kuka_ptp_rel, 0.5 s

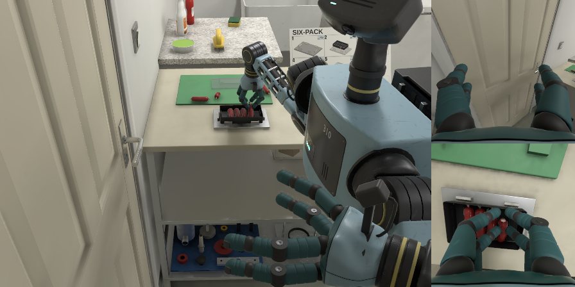R joints -22 27 76 103 26 -111 119, 126 -670 64, 0 -20 -98, -100 -2 0, 6, tips 19 -11 131, 19 11 131, -19 11 131, -19 -11 131. L joints 6 45 69 133 -66 87 -99, 327 337 473, 78 -62 -7, -63 -78 -5, 112, tips 19 66 131, 19 -66 131, -19 -66 131, -19 66 131. Torso joints 736. Base. Camera 422 668 817, -10 -82 -57, -99 13 -1

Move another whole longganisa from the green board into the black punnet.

R: PTP_REL {A1 0.13, A2 -0.72, A3 -0.40, A4 -0.37, A5 -0.30, A6 0.91, A7 -0.18}
R: GRIP(22.5)
R: SET_thumb({thumb_x 0.0, thumb_y -7.9, thumb_z 1.0})
R: SET_index({index_x 0.0, index_y 8.7, index_z -0.1})
R: SET_middle({middle_x 0.0, middle_y 10.8, middle_z 0.4})
R: SET_ring({ring_x 0.0, ring_y -11.2, ring_z 1.2})
